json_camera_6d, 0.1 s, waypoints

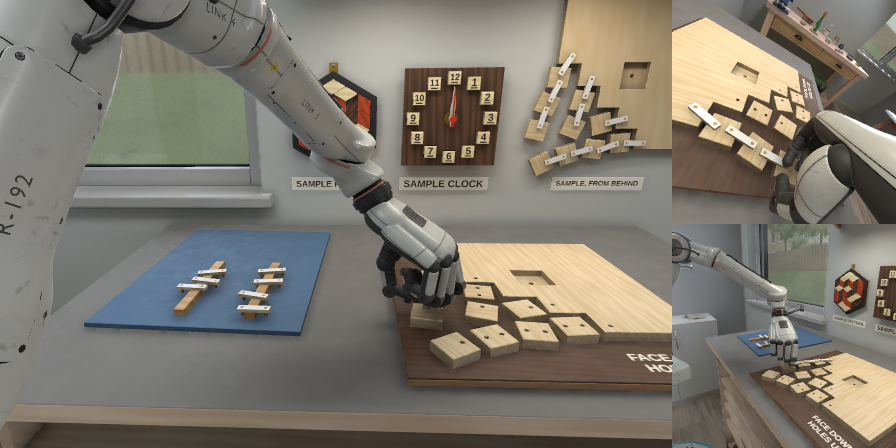R 137 138 699, -2 94 35, 93 15 -35, 3, tips 24 49 155, 26 83 154, 9 62 105, -14 57 94, -30 55 85. Base. Camera 389, -1 -95 -32
{"arm": {"position": [0.137, 0.138, 0.699], "rotation": [0.379, -0.321, 0.868, 0.925, 0.148, -0.349], "gripper": 0.003, "thumb": [0.024, 0.049, 0.155], "index": [0.026, 0.083, 0.154], "middle": [0.009, 0.062, 0.105], "ring": [-0.014, 0.057, 0.094], "little": [-0.030, 0.055, 0.085]}, "base": [0.000, 0.000, 0.000]}

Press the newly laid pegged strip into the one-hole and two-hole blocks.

{"arm": {"position": [0.135, 0.141, 0.700], "rotation": [0.377, -0.300, 0.876, 0.925, 0.173, -0.339], "gripper": 0.005, "thumb": [0.025, 0.049, 0.155], "index": [0.025, 0.086, 0.159], "middle": [0.009, 0.061, 0.104], "ring": [-0.014, 0.057, 0.094], "little": [-0.030, 0.055, 0.085]}, "base": [0.000, 0.000, 0.000]}
